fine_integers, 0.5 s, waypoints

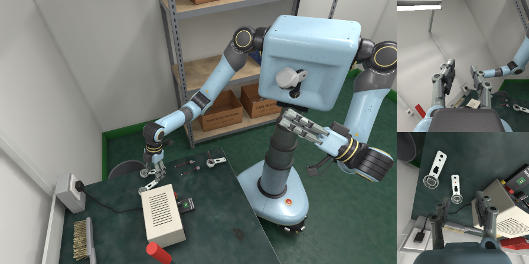R 560 -449 101, 23 -8 -97, 17 99 -4, 56. L 466 24 525, -5 -95 30, -83 -13 -54, 35. Camera 967 66 942, -60 -38 -70, -47 88 -8
55975,-44882,10146,2372,28881,-873,5612,46632,2417,52514,6578,-13443,17891,3541

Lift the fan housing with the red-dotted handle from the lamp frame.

60216,-48002,8434,2471,28701,-421,5611,46588,2426,52466,6551,-13461,17890,3541
